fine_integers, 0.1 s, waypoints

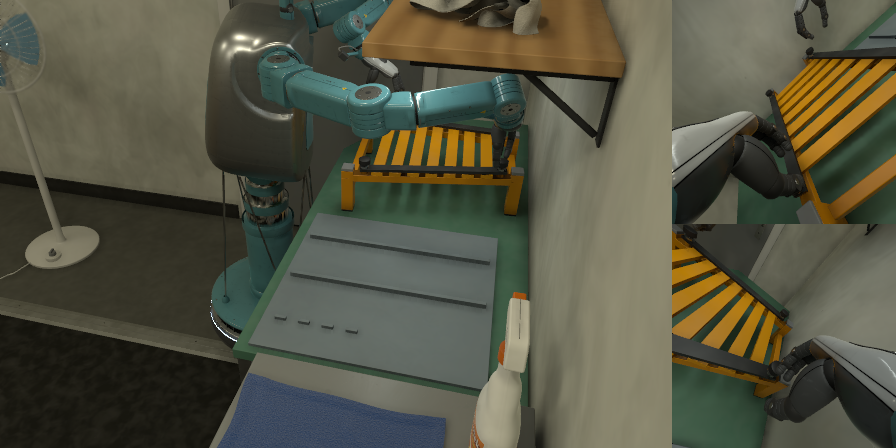R 609 -394 190, 0 0 -100, 51 86 0, 37, tips 15 21 124, 24 73 125, 6 73 125. L 364 -35 190, 0 0 -100, -98 22 0, 38, tips 15 -20 124, 24 -73 125, 7 -73 126. Base. Camera 197 -1624 852, 1 82 -57, 100 -2 -1
60905,-39364,18966,8274,30288,26,3727,1483,2073,12425,2384,7287,12497,634,7311,12495,36390,-3540,18992,19606,-24513,-20,3766,1536,-2049,12408,2355,-7294,12515,670,-7336,12551,0,0,0

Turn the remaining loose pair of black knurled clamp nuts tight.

60869,-39416,18988,8153,30270,-14,3825,1427,2044,12375,2387,7281,12499,725,7365,12490,36438,-3506,19019,19619,-24521,-41,3868,1523,-2070,12406,2357,-7335,12513,673,-7329,12555,-71,268,522
